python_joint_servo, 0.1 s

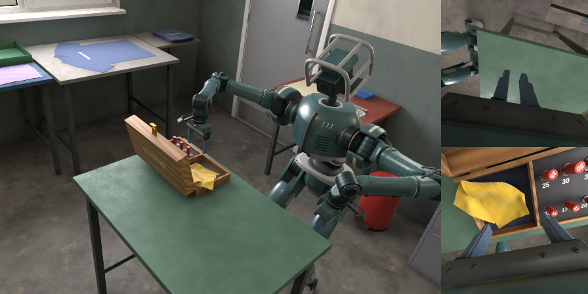R joints 105 63 -98 101 -82 95 -142, 452 -332 150, 0 0 -100, -1 -100 0, 90. L joints 118 66 -113 107 -69 82 -51, 424 289 152, 0 -20 -98, 100 1 0, 20. Torso joints 317. Base. Camera 1329 676 988, -60 -60 -53, -74 66 10
right.servo_j([1.838, 1.105, -1.704, 1.760, -1.440, 1.652, -2.484])
right.gripper.move(0.090)
left.servo_j([2.066, 1.155, -1.973, 1.875, -1.207, 1.439, -0.891])
left.gripper.move(0.020)
torso.move(0.317)
base.move(0.000, 0.000, 0.000)

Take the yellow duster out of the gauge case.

right.servo_j([1.837, 1.105, -1.705, 1.760, -1.440, 1.651, -2.485])
